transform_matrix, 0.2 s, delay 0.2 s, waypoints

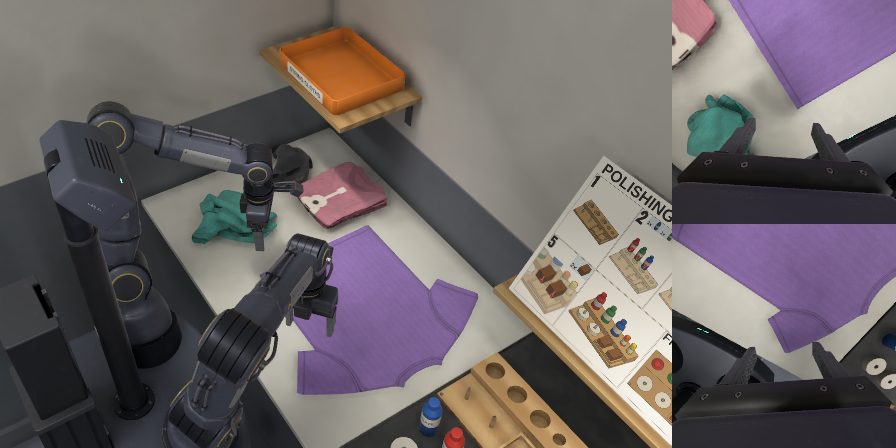R 337 -133 151, 2 -1 -100, 62 -79 2, 80. L 397 174 127, 2 1 -100, -62 -79 -2, 80. Base. Camera -157 -914 1404, 40 57 -72, 83 -55 3
right matrix: 0.786 0.617 0.023 0.337 0.618 -0.786 -0.010 -0.133 0.012 0.022 -1.000 0.151; gripper: 0.080
left matrix: 0.788 -0.615 0.021 0.397 -0.615 -0.788 0.009 0.174 0.012 -0.020 -1.000 0.127; gripper: 0.080
base: 0.000 0.000 0.000

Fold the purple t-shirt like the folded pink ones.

right matrix: 0.585 0.810 0.034 0.326 0.811 -0.585 -0.012 -0.150 0.010 0.034 -0.999 0.121; gripper: 0.070
left matrix: 0.583 -0.812 0.029 0.395 -0.812 -0.583 0.009 0.163 0.010 -0.028 -1.000 0.102; gripper: 0.070
base: 0.000 0.000 -0.001
